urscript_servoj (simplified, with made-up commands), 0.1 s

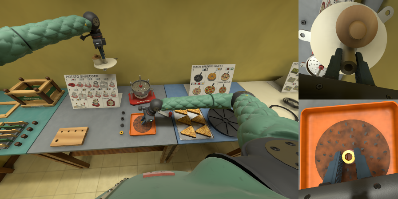R joints 53 50 -87 124 -115 55 -19, 538 -66 35, 0 49 -87, 100 0 0, 23. L joints 97 29 -92 75 -84 92 -43, 942 134 401, 0 0 -100, 100 0 0, 24. Torso joints 780. Base. Head -14 47. Camera 143 -20 738, 65 -16 -74, -24 -97 0
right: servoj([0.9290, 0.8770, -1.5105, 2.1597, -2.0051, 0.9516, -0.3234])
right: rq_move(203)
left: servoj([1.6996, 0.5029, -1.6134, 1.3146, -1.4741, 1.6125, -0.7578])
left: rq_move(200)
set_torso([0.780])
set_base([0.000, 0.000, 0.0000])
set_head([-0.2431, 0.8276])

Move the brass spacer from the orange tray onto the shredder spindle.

right: servoj([0.9399, 0.8803, -1.5027, 2.1736, -1.9948, 0.9648, -0.3159])
right: rq_move(255)
left: servoj([1.7007, 0.5026, -1.6137, 1.3146, -1.4744, 1.6139, -0.7575])
left: rq_move(255)
set_base([0.000, 0.000, -0.0001])
